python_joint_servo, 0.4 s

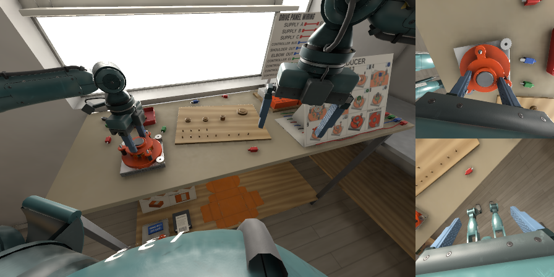R joints 115 30 -92 101 -66 96 -107, 408 -86 219, 0 0 -100, 0 -100 0, 110. L joints 113 73 -112 115 96 -87 -40, 394 337 80, 0 0 -100, 99 16 0, 59. Torso joints 392. Base. Camera 109 22 425, 71 19 -68, 26 -97 0
right.servo_j([2.015, 0.516, -1.600, 1.771, -1.153, 1.679, -1.870])
right.gripper.move(0.110)
left.servo_j([1.969, 1.267, -1.960, 2.008, 1.675, -1.513, -0.691])
left.gripper.move(0.059)
torso.move(0.392)
base.move(0.000, 0.000, 0.000)

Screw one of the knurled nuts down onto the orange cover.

left.servo_j([2.012, 1.248, -1.907, 2.008, 1.738, -1.590, -0.434])
left.gripper.move(0.034)
